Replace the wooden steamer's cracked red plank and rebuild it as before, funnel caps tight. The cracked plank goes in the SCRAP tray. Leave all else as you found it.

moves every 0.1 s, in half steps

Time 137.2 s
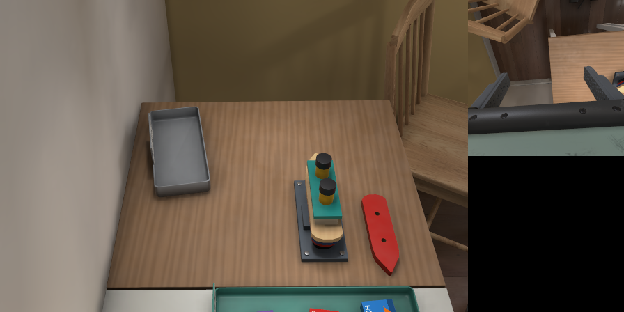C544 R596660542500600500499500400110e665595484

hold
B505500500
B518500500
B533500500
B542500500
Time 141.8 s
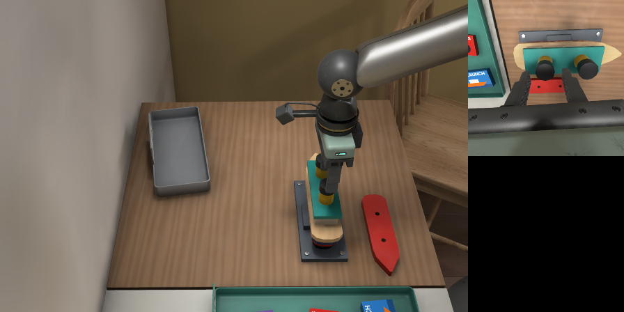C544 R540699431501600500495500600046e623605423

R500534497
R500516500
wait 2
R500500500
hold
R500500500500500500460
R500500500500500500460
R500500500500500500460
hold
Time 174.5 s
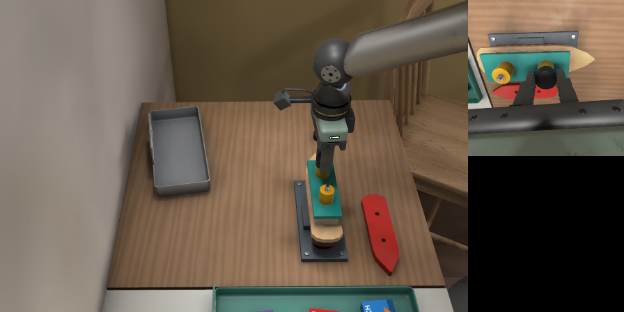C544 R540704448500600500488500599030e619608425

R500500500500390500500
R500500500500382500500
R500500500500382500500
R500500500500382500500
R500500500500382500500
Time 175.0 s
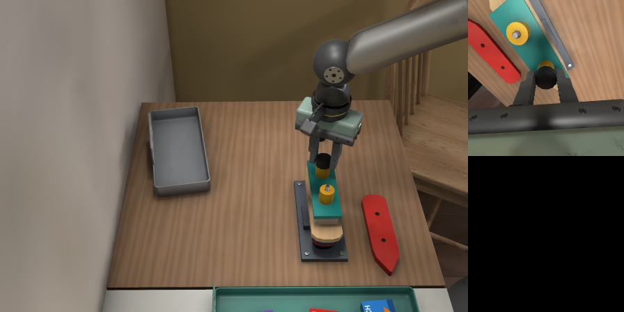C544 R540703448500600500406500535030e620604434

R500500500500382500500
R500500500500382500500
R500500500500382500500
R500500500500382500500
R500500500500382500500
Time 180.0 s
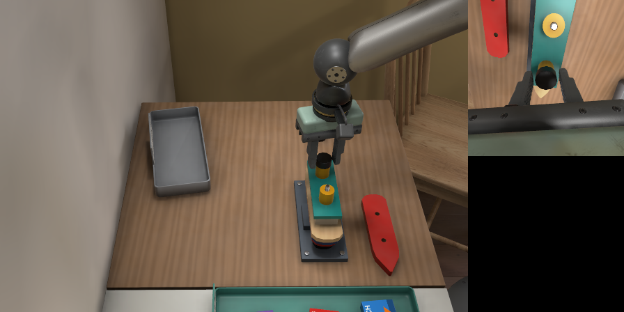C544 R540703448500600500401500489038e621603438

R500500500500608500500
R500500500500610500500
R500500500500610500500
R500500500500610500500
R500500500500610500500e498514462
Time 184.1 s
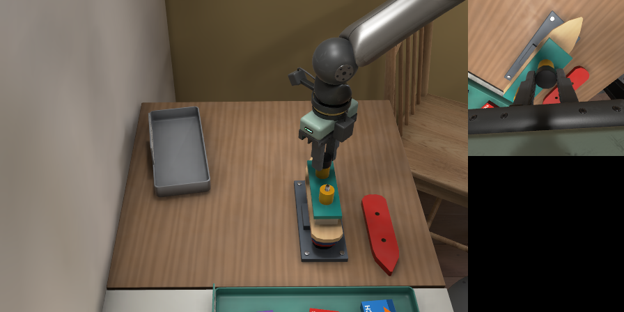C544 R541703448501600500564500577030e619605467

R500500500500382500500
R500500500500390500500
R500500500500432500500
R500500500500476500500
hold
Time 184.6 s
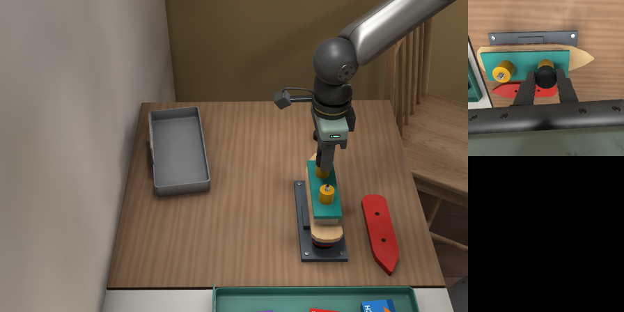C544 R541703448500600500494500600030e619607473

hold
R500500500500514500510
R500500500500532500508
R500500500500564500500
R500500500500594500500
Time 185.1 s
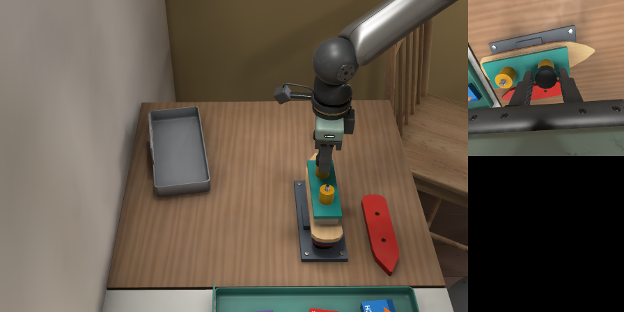C544 R541703448501600500520500598038e619606471

R498500499500608500500
R500500500500610500500
R500500500500610500500
R500500500500610500500
R500500500500610500500
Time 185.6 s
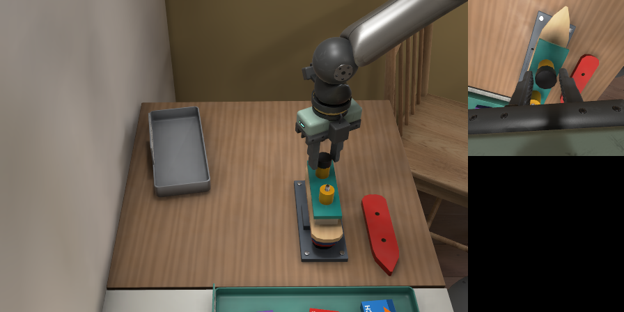C544 R540703448500600499591500542038e620604463

R500500500500610500500
R500500500500610500500
R500500500500610500500
R500500500500610500500
R500500500501610498500
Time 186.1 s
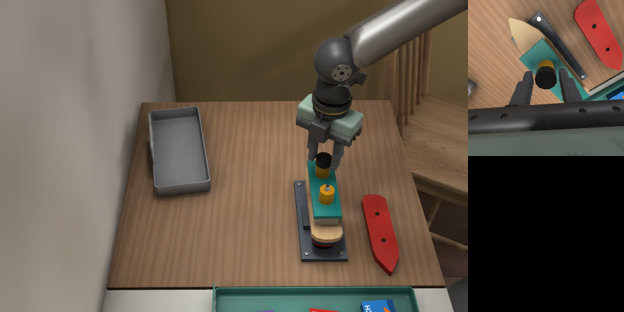C544 R540703448499600500575500434038e621602455

R500500500501610498500
R500500500500610500500
R500500500500610500500
R500500500500608500500
R500500500500608500500
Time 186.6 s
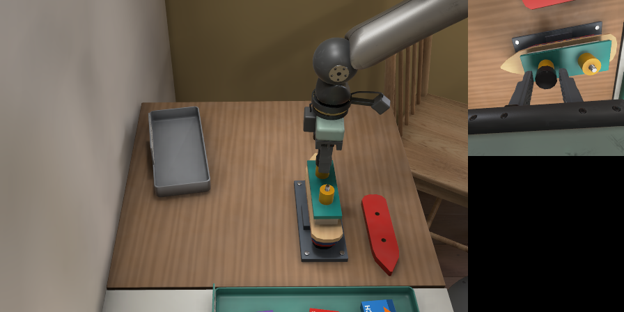C544 R540703448500600500481500402038e621602447

R500500500500610500500
R500500500500610500500
R500500500500610500500
R500500500500610500500
R500500500500610500500
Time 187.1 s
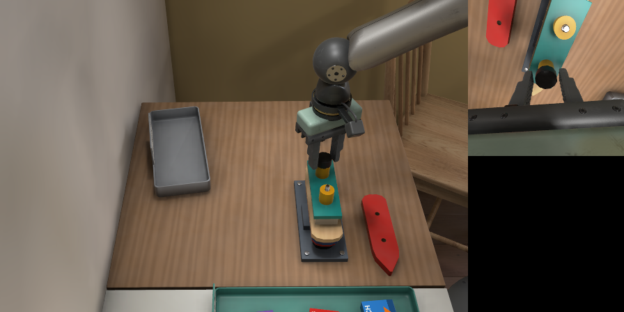C544 R540703448500600500405500468038e621603440

R500500500500610500500
R500500500500610500500
R500502500500610500500
R501502498500610500500
R500500500500610500500
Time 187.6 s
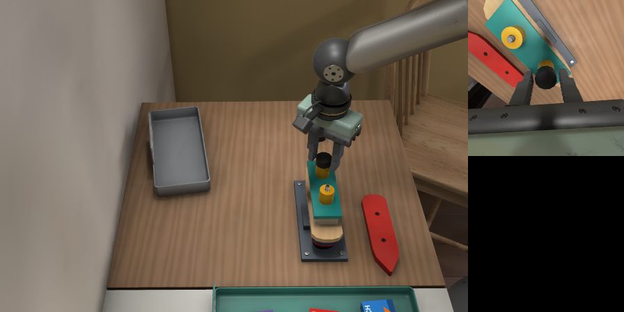C544 R540703448500600500425500566038e620605432

R500500500500610500500
R500500500500610500500e498514459
R500500500500602500500
R500500500500562500500
R500500500500522500500
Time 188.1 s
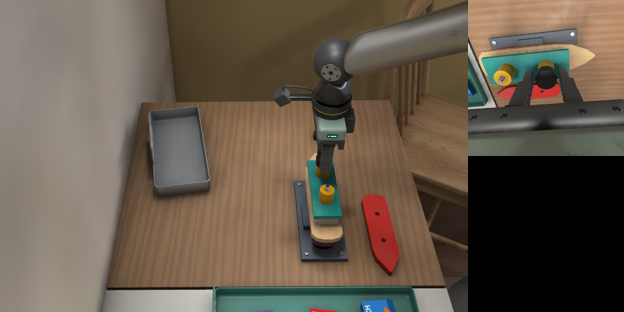C544 R540703448500600500504500600038e620608423

hold
hold
R500500500500486500462
R500500500500466500500
R500500500500432500500
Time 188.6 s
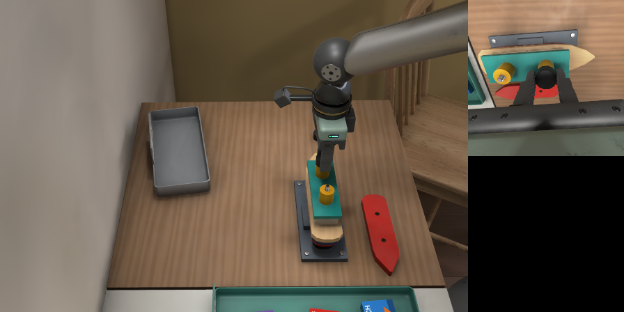C544 R540703448500600500494500600030e620608424

R500500500500400500500
R500500500500384500500
R500500500500382500500
R500500500500382500500
R500500500500382500500
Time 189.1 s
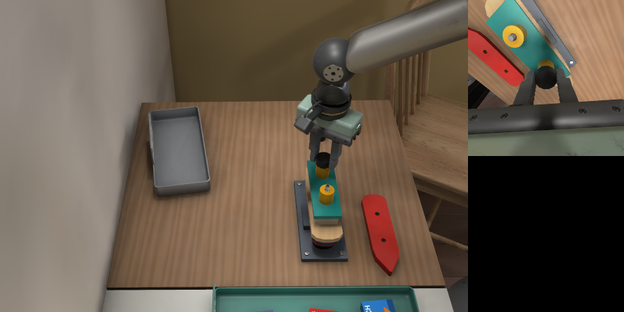C544 R540703448500600500411500545029e620604433

R500500500500382500500
R500500500499382502500
R500500500499382502500
R500500500500382500500
R500500500500382500500
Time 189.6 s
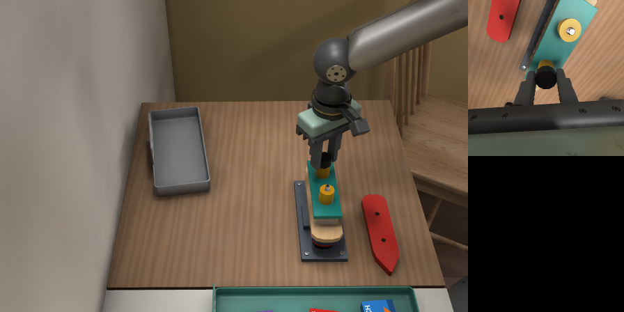C544 R540703448500600500421500439029e620603442

R500500500499382502500
R501500498500382500500
R501500498500382500500
R501500498500382500500
R500500500500382500500
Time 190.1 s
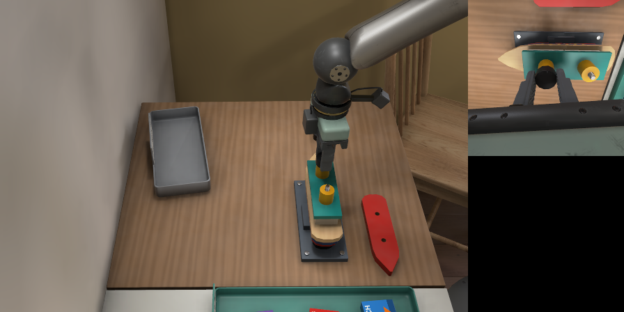C544 R540703448500600500521500402029e621602450

R500500500498382499500
R500500500500382500500
R500500500500382500500
R500500500500382500500
R500500500500384500500
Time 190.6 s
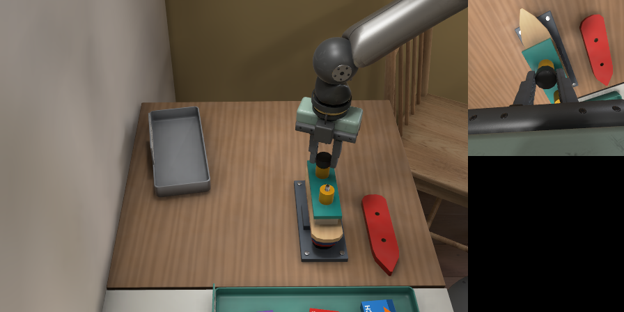C544 R540703448500600500597500477030e620603458

R500500500500384500500
R500500500500382500500
R500500500500382500500
R500500500500382500500
R500500500500382500500
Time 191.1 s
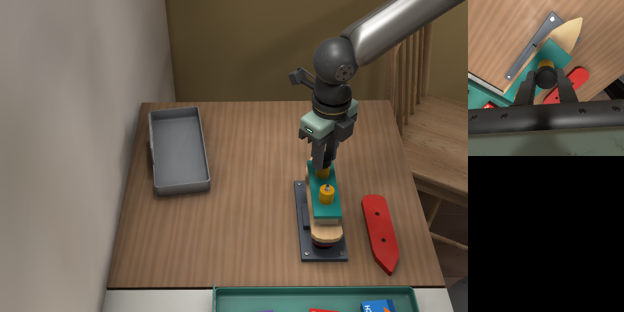C544 R540703448500600500564500577030e619604467

R500500500500382500500
R500500500500390500500
R500498500500432500500
R500500500500476500500
hold
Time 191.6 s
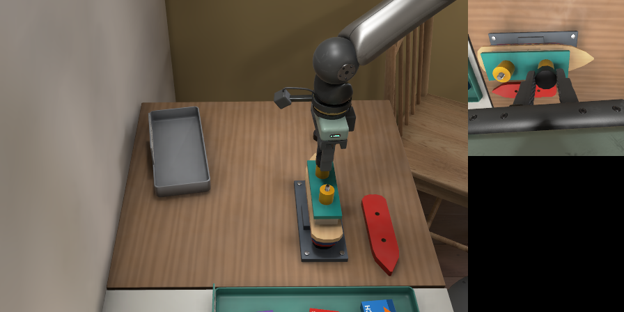C544 R540703448500600500494500600030e619607473

hold
R500500500500514500510
R500500500500532500508
R500500500500564500500
R500500500500596500500
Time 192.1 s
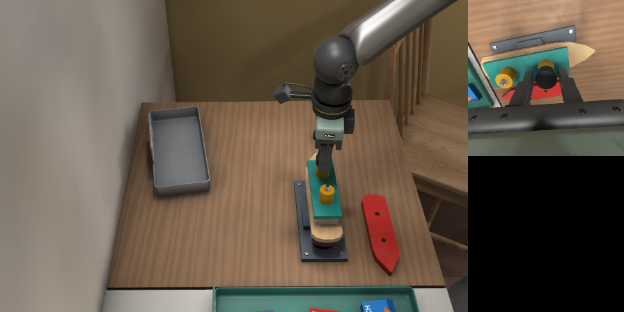C544 R540703448500600500511500599038e619606471

R501498498500608500500
R500498500500610500500
R500500500500612500500
R500500500500612500500
R500500500500610500500
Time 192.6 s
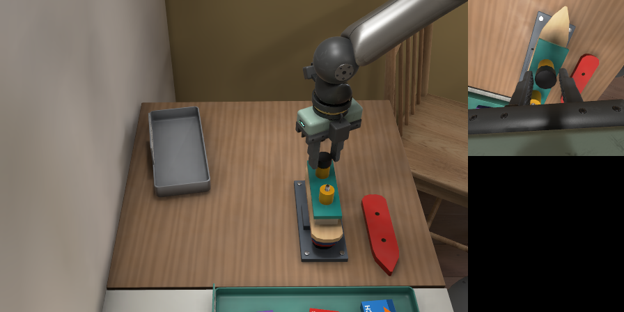C544 R540703448500600500595500532038e620603462

R500500500500610500500
R500500500500610500500
R500500500500612500500
R500500500500612500500
R500500500498610499500
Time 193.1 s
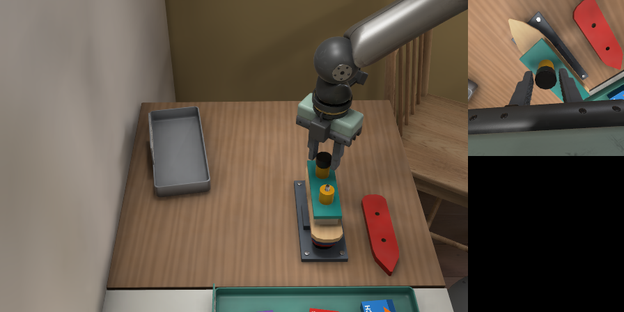C544 R540703448500600500581500441038e621602455

R500500500498610499500
R500500500500612500500
R500500497500612500500
R500500500500610500500
R499500502500610500500
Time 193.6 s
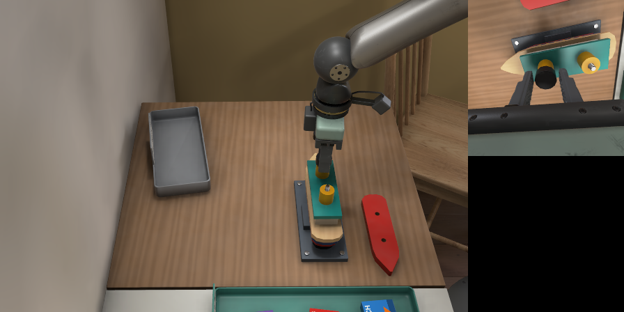C544 R540703448500600500478500402038e621602447

R500500500500610500500
R500500500500610500500
R500502500500610500500
R500502500500610500500
R500500500500612500500
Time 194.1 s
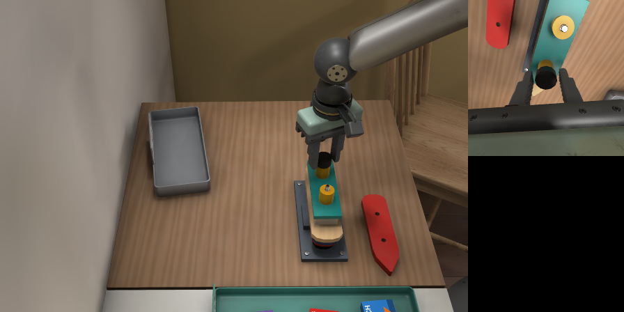C544 R540703448500600500404500470038e621603439

R500498500500612500500
R500500500500610500500
R500502500500610500500
R500500500500610500500
R500500500500610500500
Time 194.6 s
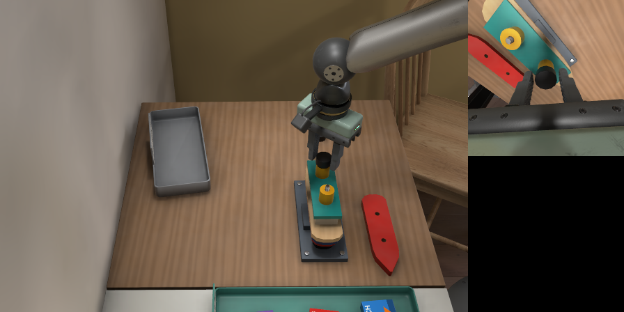C544 R540703448500600501427500569038e620605431

R501500498500612500500
R501500498500612500500
R500500500500602500500
R500502500500562500500
R500500500500522500500
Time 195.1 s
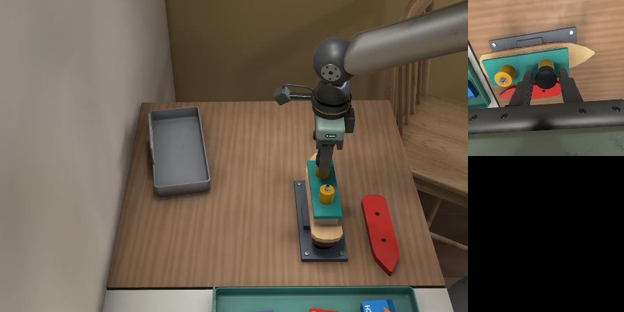C544 R540703448500600500509500600038e620608424

hold
hold
R500500500500486500463
R500500500500468500500
R500500500500434500500
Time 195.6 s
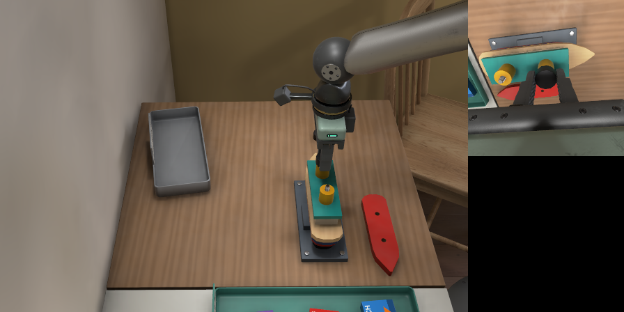C544 R541703448500600500504500600029e620607424

R500500500500402500500
R500500500500388500500
R500500500500384500500
R500500500500384500500
R500500500500386500500
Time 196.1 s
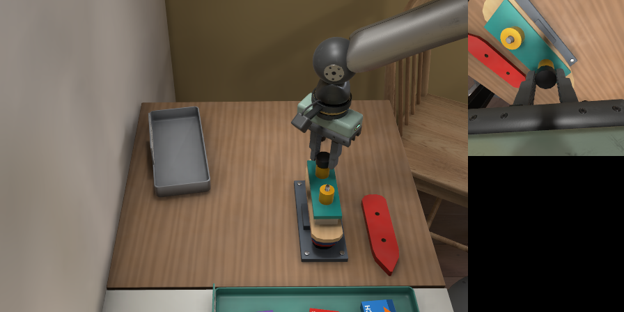C544 R540703448500600501414500552029e620604433

R500500500500386500500
R500500500500386500500
R501500498498386499500
R501500498498384499500
R501500498500384500500
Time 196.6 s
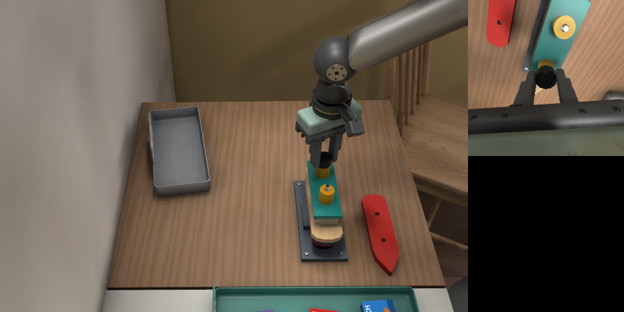C544 R540702448500600500415500448029e621602442

R501500498500386500500
R501500498498386499500
R501498498498386499500
R501498498500384500500
R501498498500384500500
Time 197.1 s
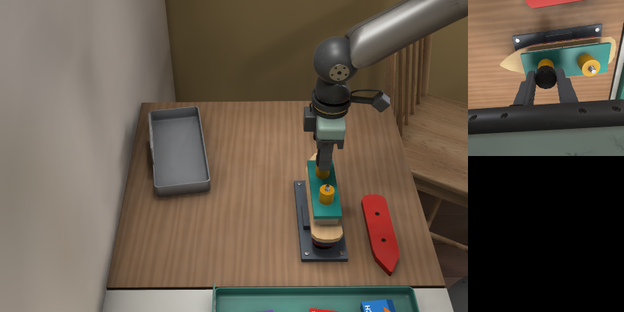C544 R540702448500600500507500400029e621602450

R503498500500386500500
R502498501500386500500
R502498501500386500500
R502498501500386500500
R502498501501386498500
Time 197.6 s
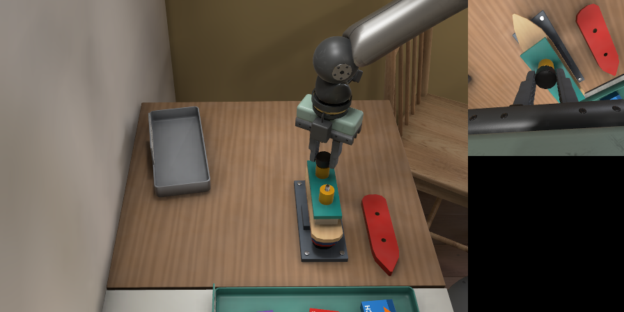C544 R540702448500600500592500460029e620602458

R500498500500386500500
R500498500500386500500
R500498500500384500500e499504523
R500498500500384500500
R500498500500386500500
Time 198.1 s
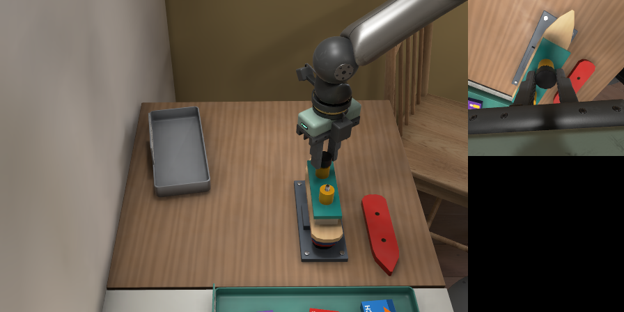C544 R540702448500600500578500563029e620604465

R500498500500386500500
R500498500500386500500
R500498500500384500500
R500496500500392500500e497518544
R500486500500434500500e500516544
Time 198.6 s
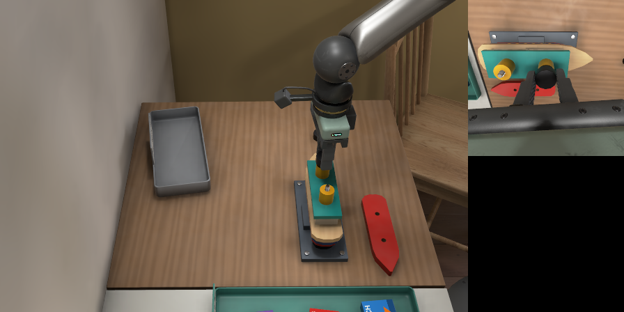C544 R540702448500600501482500598029e619607475

R500474506e506508534
R505480525500508500500e511500530
R510500550500524500500e517496527
R515518573500534500500
R518530588500540500500
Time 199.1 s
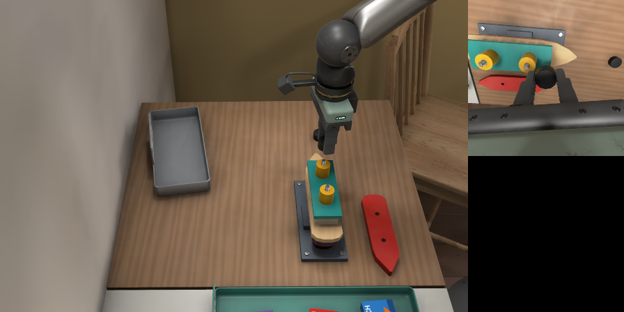C544 R542700458500600500488500599029e622607483

R518538596500544500500
R520542595500544500500
R519542592500542500500
R520544595500542500500
R518548594500542500500
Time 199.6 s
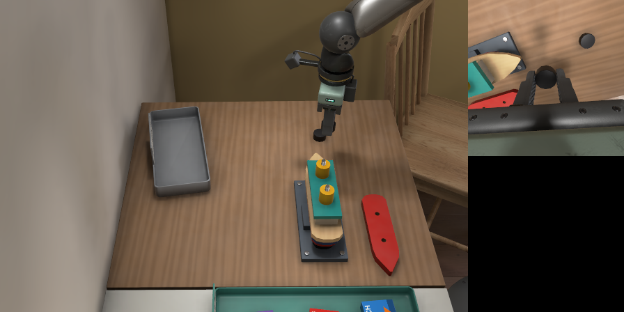C544 R548711484500600500529500596029e626608491

R518550591500542500500
R518550591500540500500
R518550591500540500500
R518554588500540500500
R516556584502538501500
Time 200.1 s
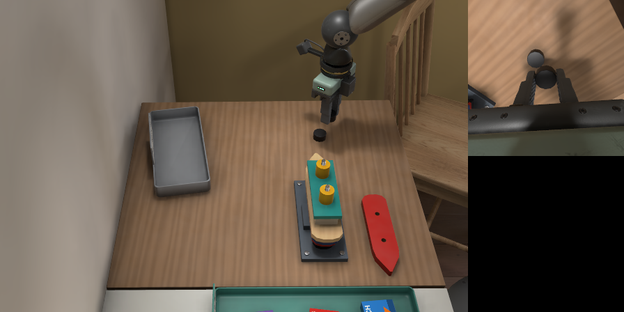C544 R553726509500600499563500577029e626615500

R513554566503530500500
R510548545501520498500
R505536522500510500500
R501524508
R500512500
